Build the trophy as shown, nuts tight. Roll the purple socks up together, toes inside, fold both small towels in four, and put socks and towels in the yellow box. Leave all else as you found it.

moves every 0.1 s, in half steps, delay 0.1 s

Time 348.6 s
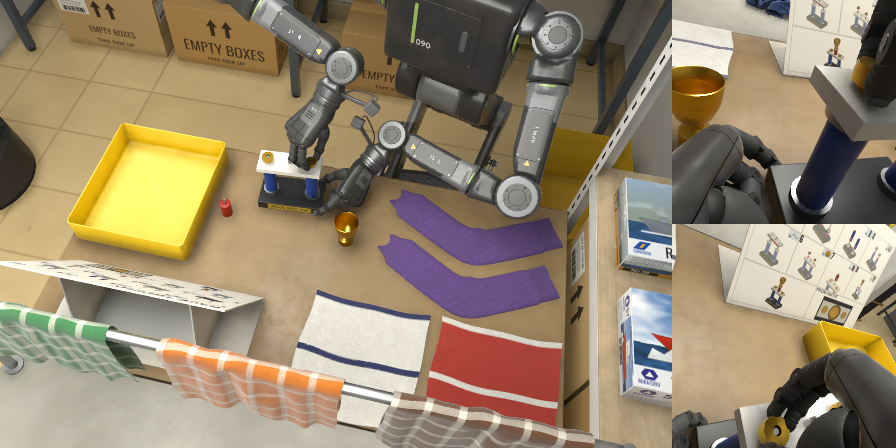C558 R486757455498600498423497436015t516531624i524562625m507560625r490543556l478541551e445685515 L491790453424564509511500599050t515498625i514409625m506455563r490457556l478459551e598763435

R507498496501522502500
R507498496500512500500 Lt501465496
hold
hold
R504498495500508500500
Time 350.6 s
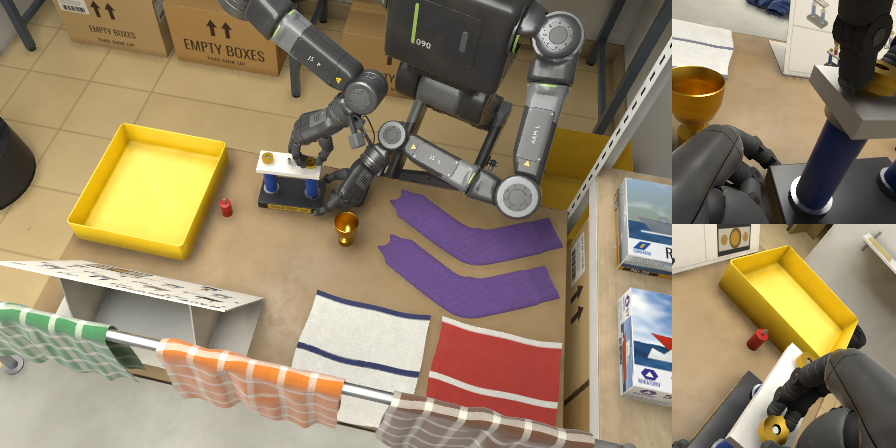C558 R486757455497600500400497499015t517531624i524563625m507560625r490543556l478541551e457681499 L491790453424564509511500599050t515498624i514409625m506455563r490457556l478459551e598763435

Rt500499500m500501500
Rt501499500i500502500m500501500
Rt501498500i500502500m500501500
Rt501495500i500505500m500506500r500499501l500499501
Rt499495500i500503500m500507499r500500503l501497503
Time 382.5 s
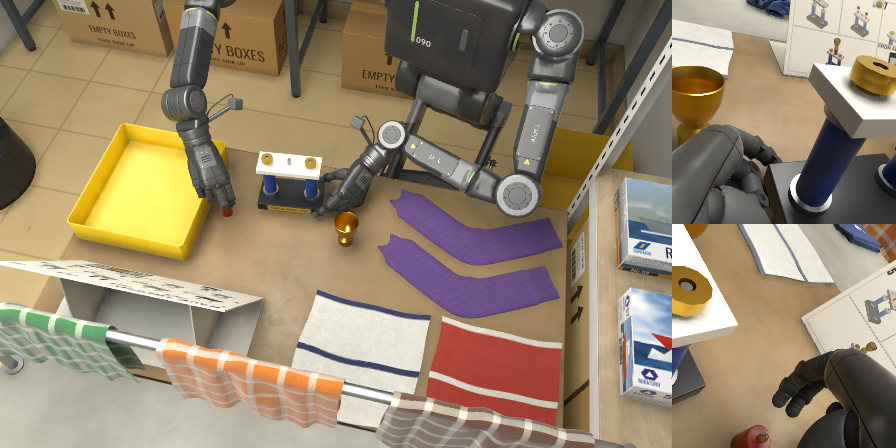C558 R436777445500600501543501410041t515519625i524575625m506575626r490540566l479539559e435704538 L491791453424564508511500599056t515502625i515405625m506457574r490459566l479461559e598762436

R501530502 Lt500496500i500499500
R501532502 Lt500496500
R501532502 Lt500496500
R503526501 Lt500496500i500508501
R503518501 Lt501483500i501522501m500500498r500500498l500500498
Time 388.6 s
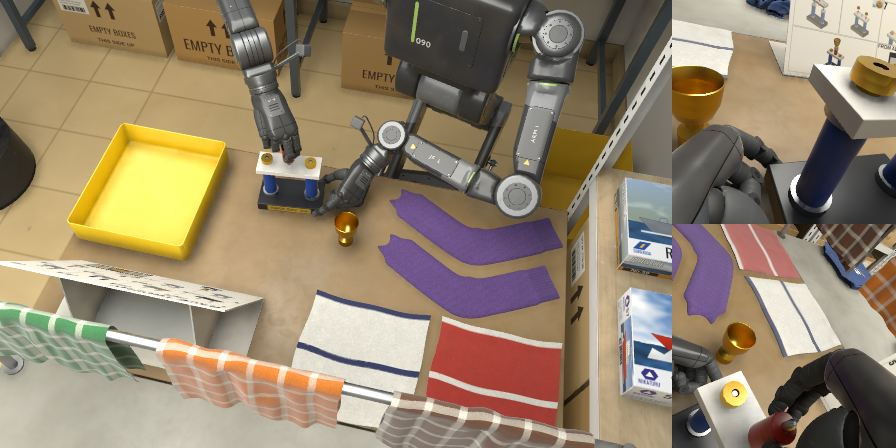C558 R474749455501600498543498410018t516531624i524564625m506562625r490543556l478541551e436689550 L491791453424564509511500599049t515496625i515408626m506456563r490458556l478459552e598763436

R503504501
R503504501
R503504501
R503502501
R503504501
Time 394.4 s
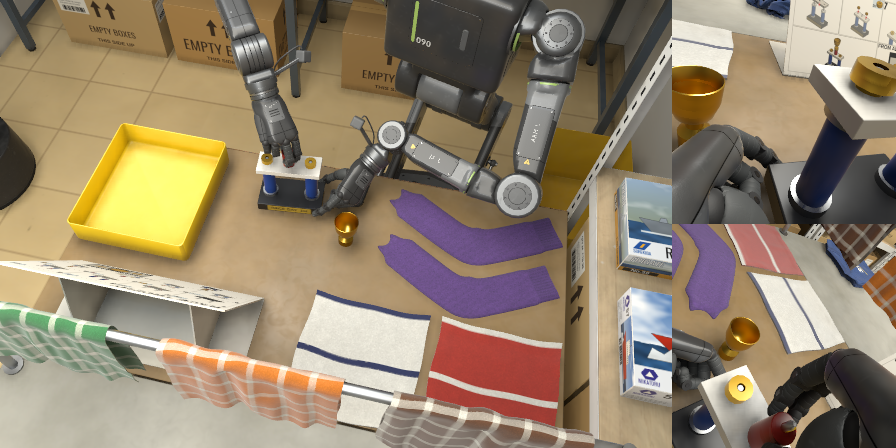C558 R473753455501600498543498410017t516530625i524563625m506561625r490543556l478541551e436690549 L491791453424564509511500599050t515496625i515408626m506455563r490457556l478458551e598762436

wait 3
R503498501
R503500501
hold
hold
R503500501
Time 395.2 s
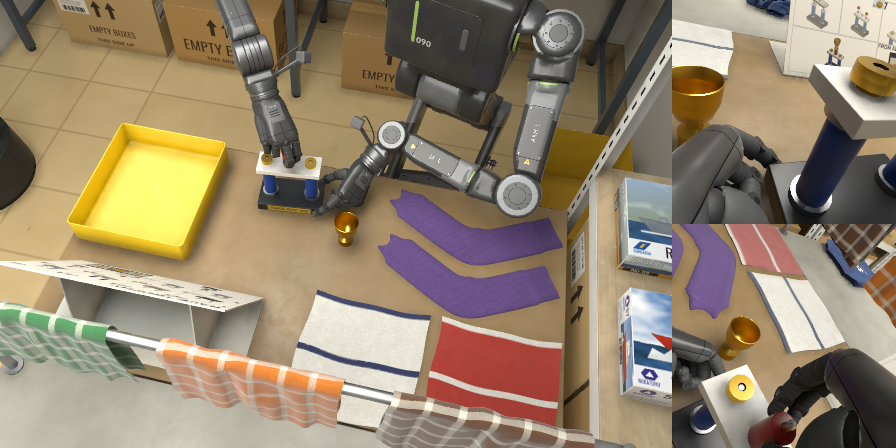C558 R473753455501600498543498410017t516530625i524564625m506561625r490543556l478541551e436690549 L491791453424564509511500599050t515496625i515408626m506455563r490457556l478458551e598762436

R503502501
hold
hold
R503504501
R503508501
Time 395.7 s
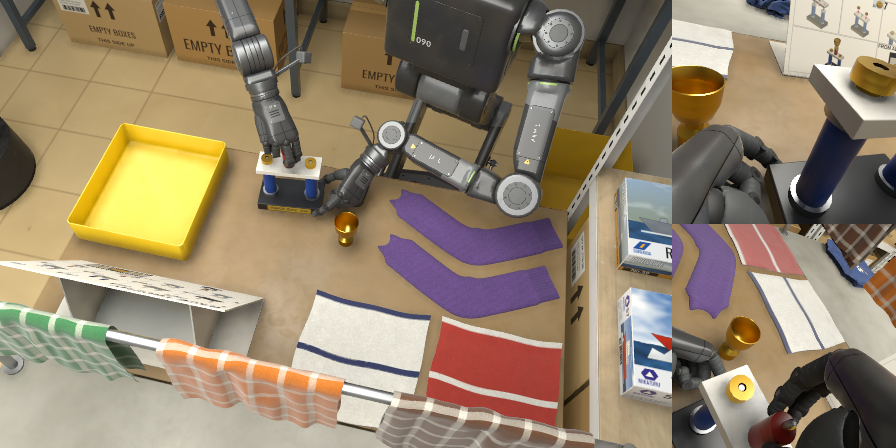C558 R474753455501600498543498410017t516531625i524564625m506561625r490543556l478541551e436690549 L491791453424564509511500599050t515496625i515408626m506455563r490457556l478458551e598762436

R501510502
R501512502
R501516502
R501518502
R501520502
Rt503532486i497486495m499484493
R501520502
R501520502
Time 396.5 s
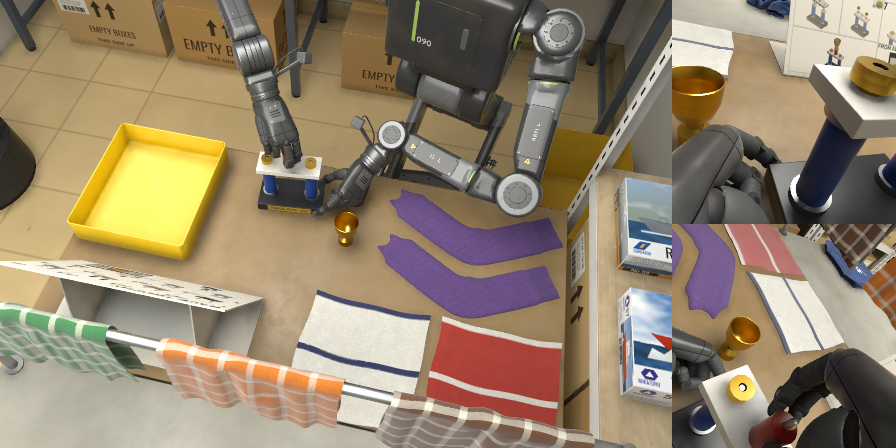C558 R474754455501600497543497410016t515531624i524564625m505561625r490543556l478541551e436691549 L491791453424564508511500599050t515496625i515408626m506455563r490457556l478458551e598762436

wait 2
R501514502
R501508502
R500504500
R500500500
R500498500
R503496501
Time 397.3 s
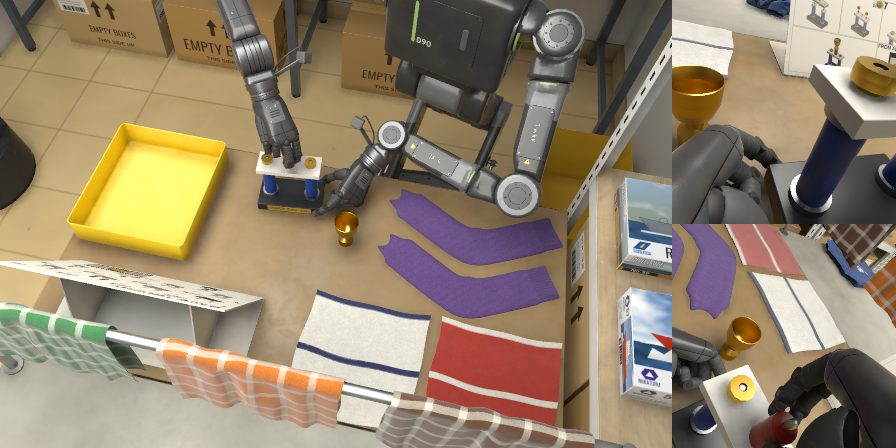C558 R474753455501600498543498410016t515531624i524564625m505561625r490543556l478541551e436691549 L491791453424564508511500599050t515496625i515408626m506455563r490457556l478458551e598762436

R503494501
Rt503529488i498487495m501486493
Rt502523492i499490497m501489495
hold
Rm500488495
hold
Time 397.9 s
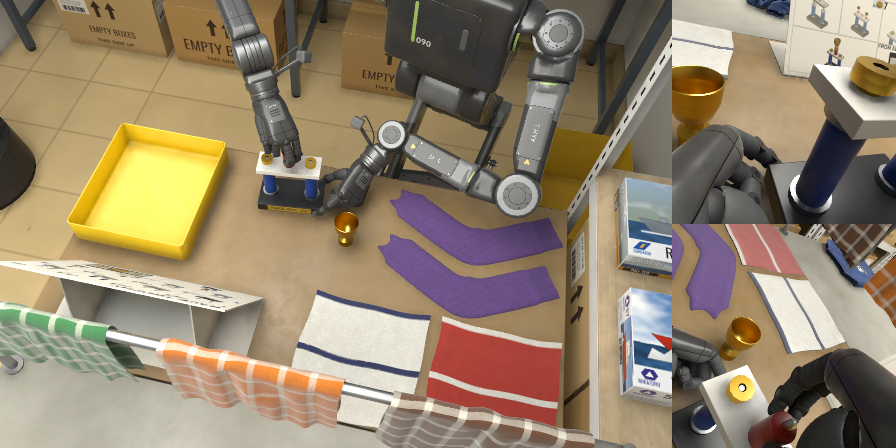C558 R474753455501600498543498410017t515531624i524564625m506562625r490543556l478541551e436691549 L491791453424564508511500599050t515496625i515408626m506455563r490457556l478458551e598762436

hold
R503500501
R503502501t502525491m499487494
R503504501
R503504501500502500500t503526491i497489497m499486494
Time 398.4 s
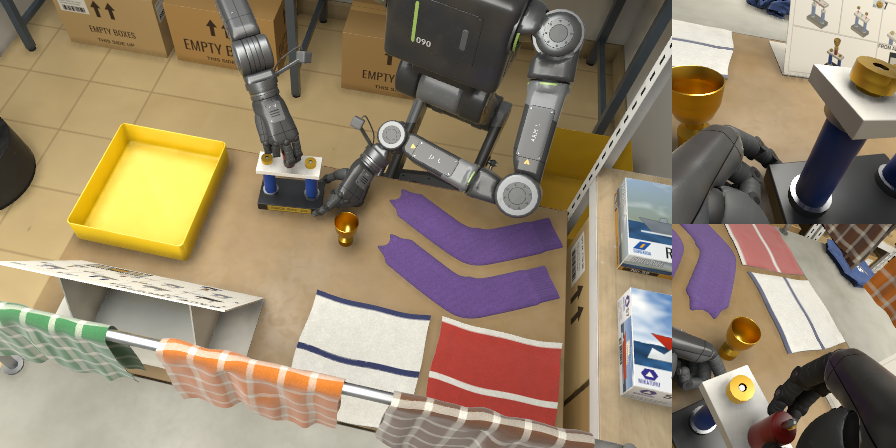C558 R474753455501600498543498410017t515531624i525564625m507562626r490543556l478541551e436691549 L491791453424564508511500599050t515496625i515408626m506455563r490457556l478458551e598762436

R503504501500518500500t503526490i497488496
R501504502500538500500t503529489i497487496m499485493
R502504503501556502500t504532487i498485495m499483492
R502504503501568502500e500500493
R503504501501578502500
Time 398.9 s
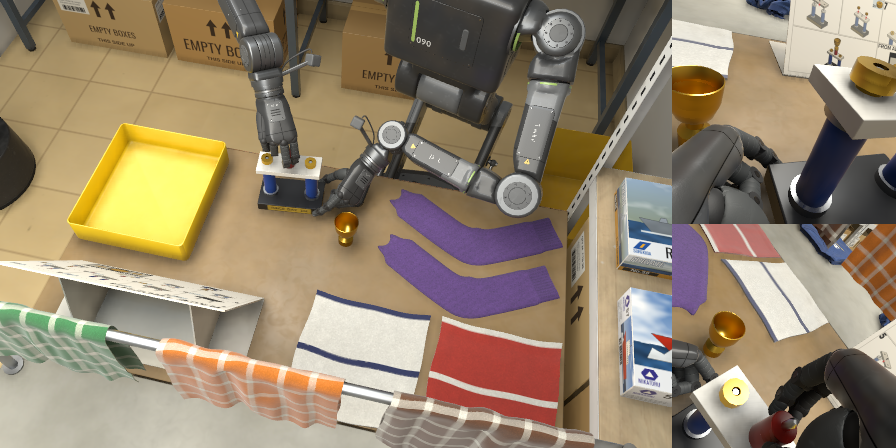C558 R474753455501600498522498402017t516531624i524564625m505562625r490543556l478541551e436689549 L491791453424564508511500599050t515496625i515408626m506455563r490457556l478458551e598762436

R503504501500584500500
R503504501500590500500
R503504501500590500500e516478421
R503504501499588503500
R503502501499586503500
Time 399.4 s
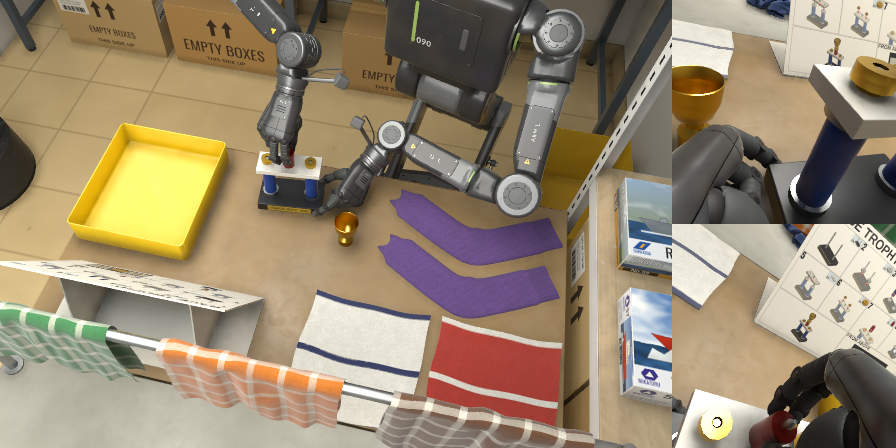C558 R474753456500600498453498412016t516531624i524564625m505561625r490543556l478541551e437688539 L491791453424564508511500599050t515496625i515408626m506455563r490457556l478458551e598762436

R502504499501580502500
R502504499501572502500e529490420
R502502499501550502500
hold
hold
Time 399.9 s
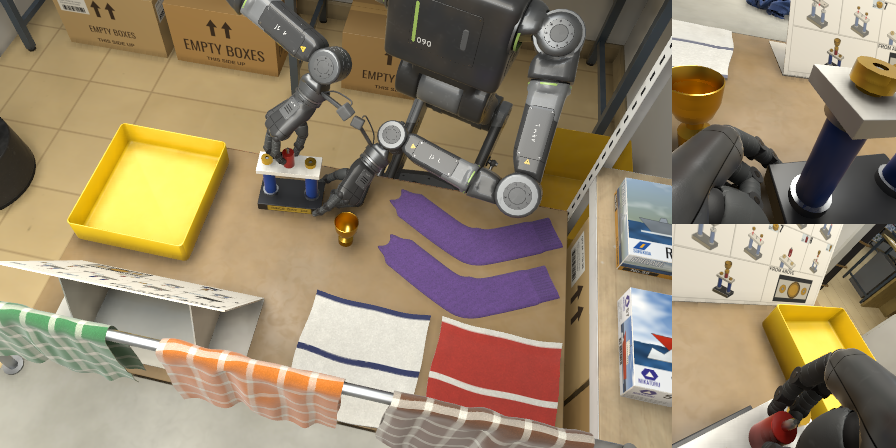C558 R474753455497600499411497455016t516531624i524564625m505561625r490543556l478541551e443684520 L491791453424564509511500599050t515496625i515408626m506455563r490457556l478458551e598762436

hold
R500500500
R500498500
R500496500
R500494500
hold
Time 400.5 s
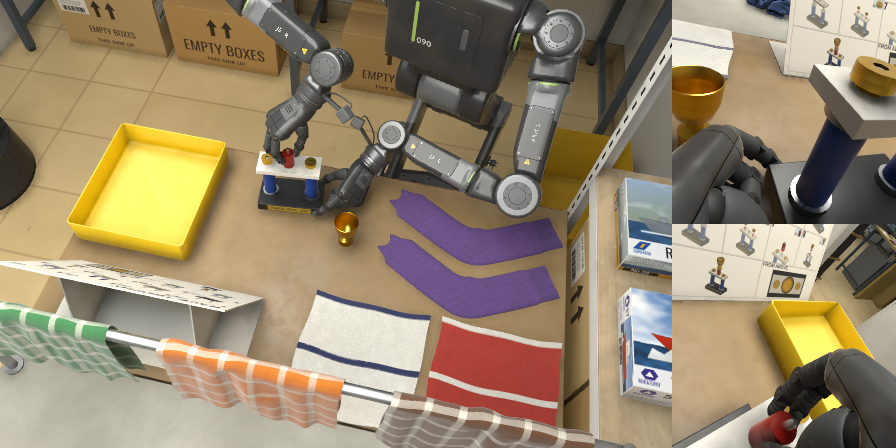C558 R474753455497600499410497457016t516531624i524564625m505561625r490543556l478541551e443684519 L491791453424564509511500599050t515496625i515408626m506455563r490457556l478458551e598762436

hold
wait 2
R501500502
hold
R500500500
Rt502525490i498489496m501488494
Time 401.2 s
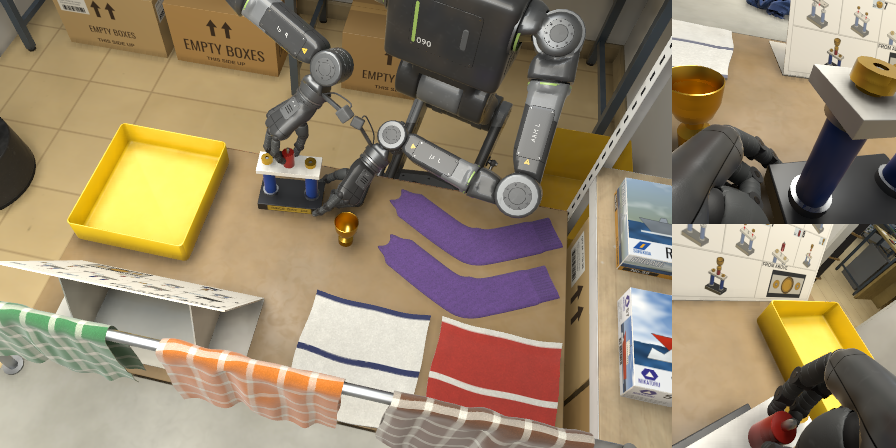C558 R474753456497600499410497457016t516531624i524564625m505561625r490543556l478541551e443684519 L491791453424564508511500599050t515496625i515408626m506455563r490457556l478458551e598762436

Rt502526490m500487494
Rt502529488i497487496m500486493
Rt503533486i497486495m499484492
hold
Rt501517495i499492498m500492497 Lt500482499i501517500
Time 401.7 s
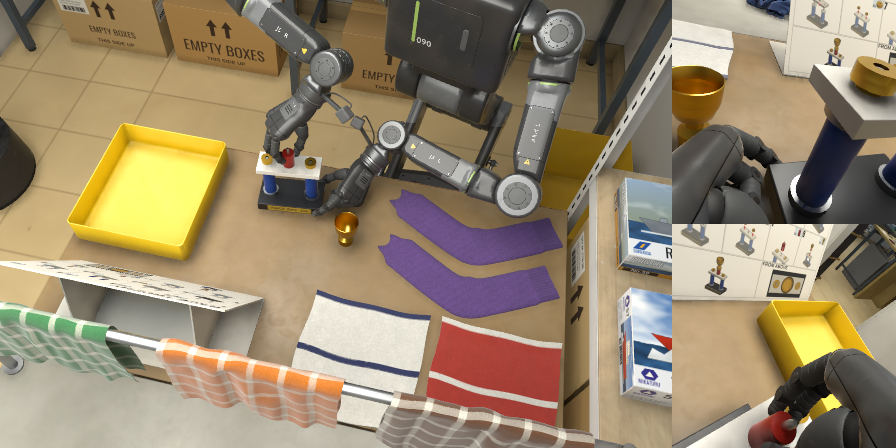C558 R474753456497600499410497457017t516531624i524564625m505561625r490543556l478541551e443684519 L491791453424564509511500599050t515496625i515408626m506455563r490457556l478458551e598762436

Rt500499500i501500500m501500500 Lt499500500i500500501
Rt500499500i500501500m501501500 Lt500501500i500499500
Rt500499500i500502500m500502500 Lt500502500i500499500
R503500501t500499500i500502500m500502500 Lt500502500i500499500
Rt500498500i500503500m500503500 Lt500502500i500498500
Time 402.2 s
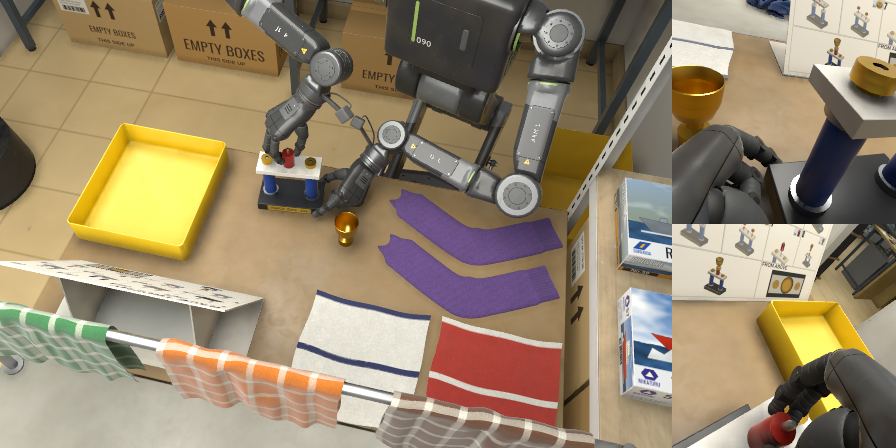C558 R474753455497600499410497457021t516528625i524566625m505563626r490543556l478541551e443684519 L491791453424564508511500599054t515499625i515405625m506455563r490457556l478458551e598762436

Rt500492499i500508500m500509500r500498504l500500502 Lt500506500i500496500m500501504r500501504l500502503
Rt499492499m501509499l500499503 Li500496500m500500506l500501503
Rt499495500i500504500m501507500r500498507l501498506 Lm500500506r500502507l500501503
Lm500500506l501502504
Rr500500504l500500503 Li500501500m500501505r500500504
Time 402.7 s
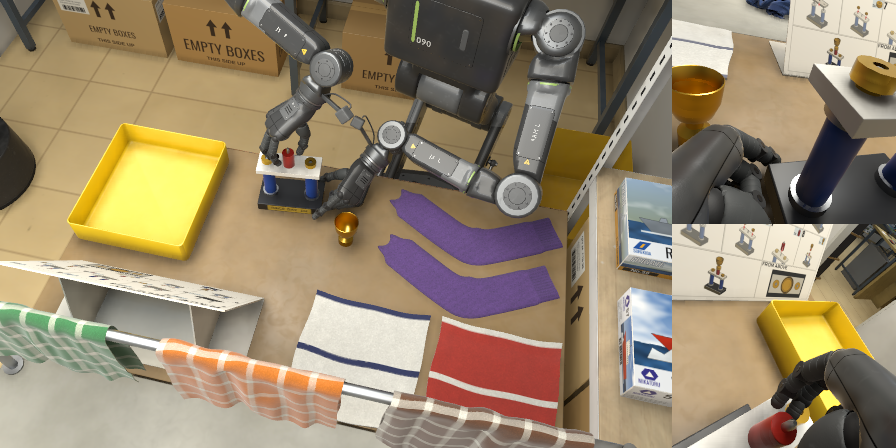C558 R474754455497600499410497457038t515520624i524574625m506572625r490541560l478540554e443684519 L491791453424564509511500599063t515505625i515399625m506455568r490459560l478459554e598762436

Rt500501500r500500502l500500502 Lm500501504r500500502l501501503
Rr500500502l500500502 Li500501500r500500502
Ll500500502
Rr500500501 Li500501500r500500501
R503496501t500497500i499502500m500503500 L503496501l500500502
R503484501t500492500i499508500m500508500 L507486500
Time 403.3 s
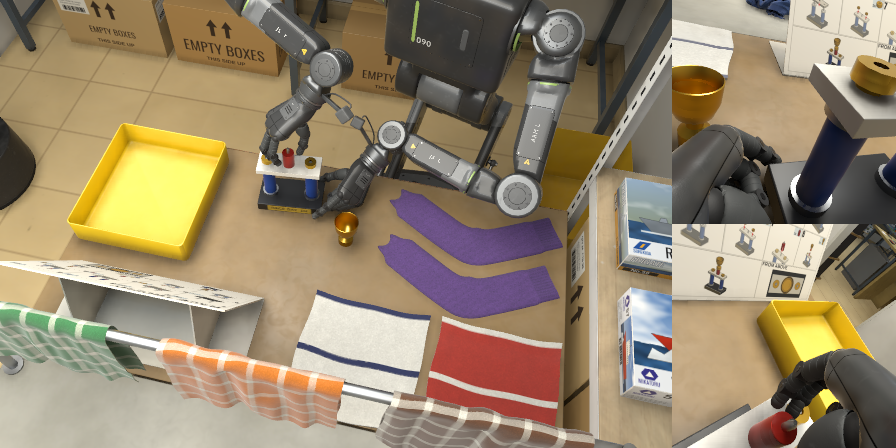C558 R474754455497600499410497457038t515520624i524573625m506573626r490541565l479540559e443684519 L491791453424564508511500599061t515505625i515401625m506456574r490459565l478461559e598762436

R503470501t500487500i500513500m500513500 L513474499
R503452501t500485500i500515500m500514500 L522460498
R504442500500498500500 L531450498e516484481
R507444496500490500500 L544446499e523480477
R509454492502482499500i500501500 L554450500499500498500
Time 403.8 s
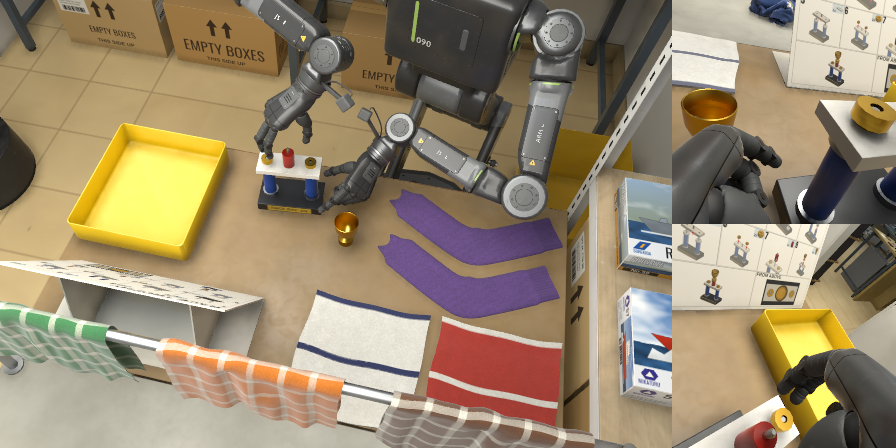C558 R474744455497600499410497456071t515504625i524590625m506590626r490541566l479540559e444681521 L495782453424564508511500599061t515505625i515401625m506456574r490459566l478461560e600761434

R511470491502472499500 L566460500499500494500
R513480487501466497500e494494522 L574468503500500493500
R515488486499464498500 L578476505500500493500
R515488486500464500500 L579478504499500494500e552484485
R515490486502462499500 L569482503499500494500e546484487
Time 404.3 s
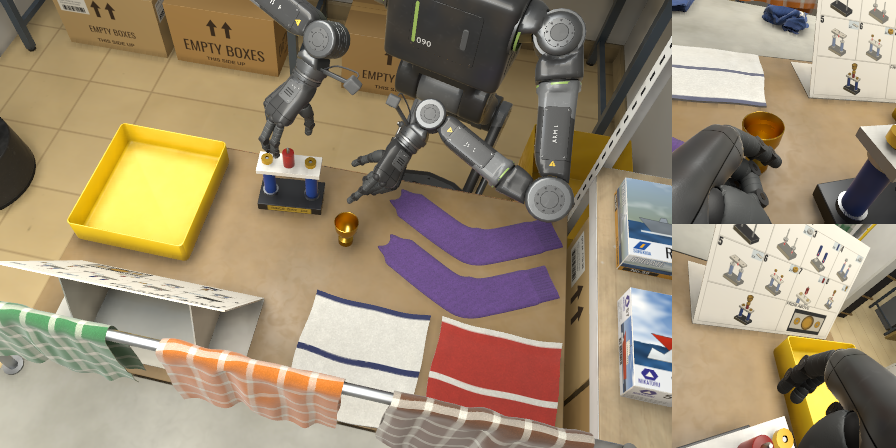C558 R477738452499600499424499434073t515502624i524591625m506590626r490541566l479540559e443678526 L512774453427568508511500599061t515505625i515401625m506456574r490459566l478461560e611757429

R515488486502462499500 L556484504499500494500e538484489
R514488485501464497500 L537488503e526490496
R517492485499464498500 L524492502
R521500480499462498500 L513496502
R528506476500464500500
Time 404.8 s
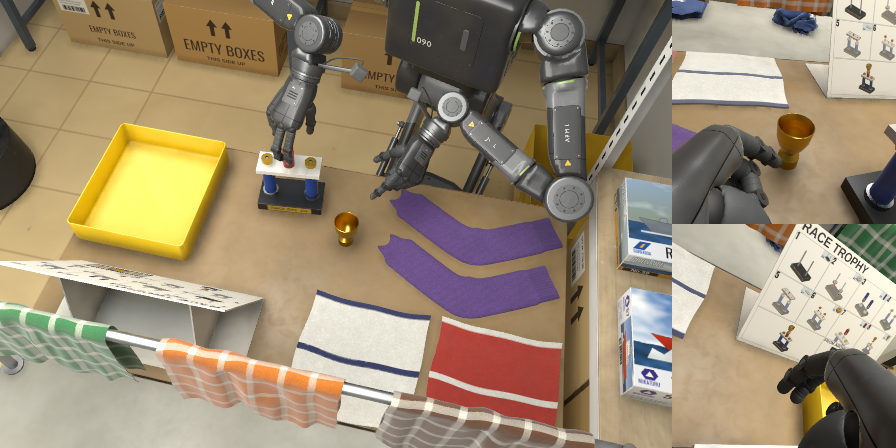C558 R481736448500600500449500414073t515502624i524591625m506590626r490541566l479540559e441680529 L523771454429570508511501599061t515505625i515401625m506456574r490459566l478461560e620754427

R532510472500464500500
R535512470500464500500 L502498499
R535514470500464500500e504506479
R535514470499462498500
R536514471499462498500
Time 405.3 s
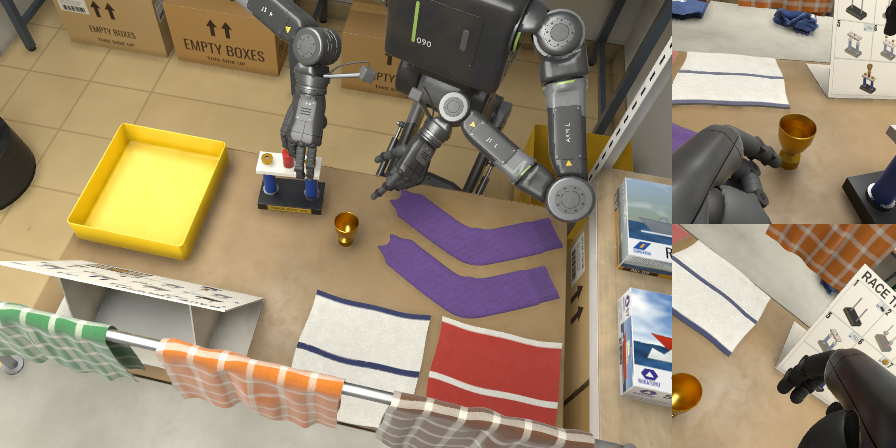C558 R488740441499600501479501402073t515502624i524591625m506590626r490541566l479540559e442682525 L523771454429570508511501599061t515505625i515401625m506456574r490459566l478461560e620754427

R536512471500464500500
R535512470500464500500
R535514470499464498500
R535514470499464498500
R535514472497464499500e512510469
